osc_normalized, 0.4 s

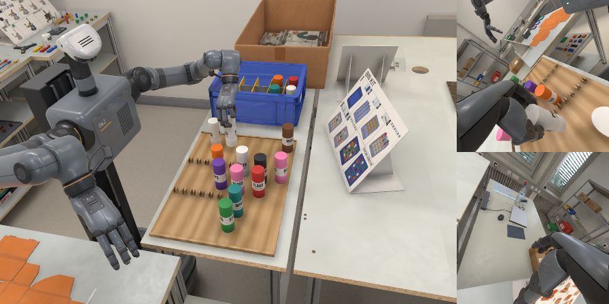R 482 -478 1228, -1 1 -100, 87 -49 -1, 96, tips 17 -13 122, 29 106 123, 6 107 125, -18 107 121. L 472 211 1085, 17 1 -98, -2 100 0, 37, tips 17 -19 123, 26 -73 124, 6 -72 124, -13 -40 61. Camera 957 -864 1895, -33 70 -63, 93 36 -8

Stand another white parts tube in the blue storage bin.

[0.000, 0.000, 0.000, 0.000, 0.000, 0.000, -1.00, 0.000, 0.000, 0.000, 0.000, 0.000, 0.000, 0.000, 0.000, 0.000, 0.000, 0.000, 0.000, -0.014, 0.425, 0.469, -0.009, -0.001, 0.217, 0.55, 0.006, -0.041, -0.009, 0.000, 0.013, 0.001, 0.000, 0.016, -0.007, 0.000, -0.006, -0.015]
